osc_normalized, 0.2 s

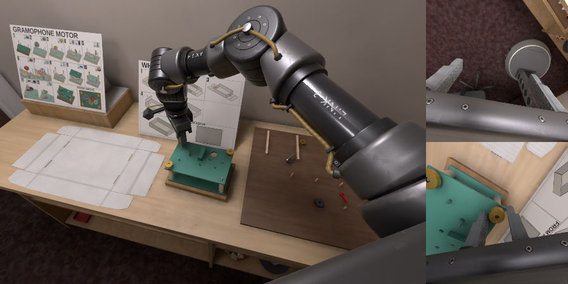R 622 -57 119, 0 0 -100, 98 18 0, 33. L 295 459 311, 0 0 -100, 0 -100 0, 110. Base. Head -17 48. Camera 126 -22 648, 64 -19 -75, -29 -96 0

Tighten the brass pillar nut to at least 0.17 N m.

[0.001, 0.000, -0.014, 0.000, 0.000, 0.657, 0.41, 0.000, 0.000, 0.000, 0.000, 0.000, 0.000, -1.00, 0.000, 0.000, 0.000, 0.000, 0.000]
